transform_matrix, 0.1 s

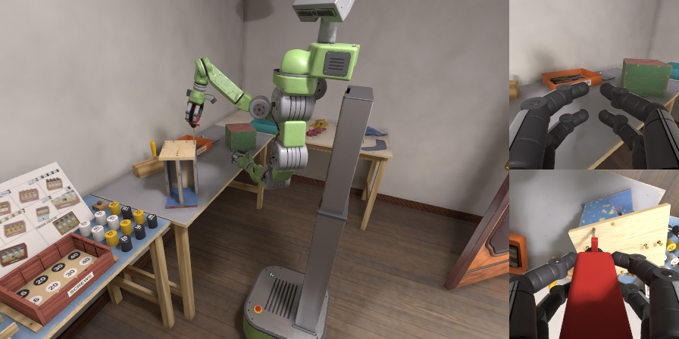R 613 -50 1224, 25 6 -97, -27 96 -1, 34, tips 19 -24 145, 18 26 145, -18 24 145, -18 -24 145. L 462 -252 981, 77 -64 0, -64 -77 0, 11, tips 18 14 147, 18 -14 146, -18 -14 147, -18 13 146. Base. Camera -99 1016 1620, 29 -83 -47, -93 -36 5
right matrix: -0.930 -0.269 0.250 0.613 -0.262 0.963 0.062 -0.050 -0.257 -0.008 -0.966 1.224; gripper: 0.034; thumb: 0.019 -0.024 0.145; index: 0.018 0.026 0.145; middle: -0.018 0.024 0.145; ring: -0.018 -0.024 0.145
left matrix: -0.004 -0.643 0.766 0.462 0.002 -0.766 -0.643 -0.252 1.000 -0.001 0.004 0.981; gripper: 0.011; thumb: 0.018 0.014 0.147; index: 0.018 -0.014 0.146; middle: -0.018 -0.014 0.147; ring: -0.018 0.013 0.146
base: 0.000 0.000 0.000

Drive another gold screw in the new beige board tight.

right matrix: -0.938 -0.263 0.228 0.615 -0.257 0.965 0.057 -0.052 -0.235 -0.005 -0.972 1.203; gripper: 0.020; thumb: 0.018 0.013 0.126; index: 0.018 -0.026 0.111; middle: -0.018 -0.028 0.111; ring: -0.018 0.027 0.111
left matrix: 0.000 -0.643 0.766 0.464 0.001 -0.766 -0.643 -0.252 1.000 0.000 0.001 0.980; gripper: 0.012; thumb: 0.018 0.014 0.146; middle: -0.018 -0.014 0.146; ring: -0.018 0.014 0.147
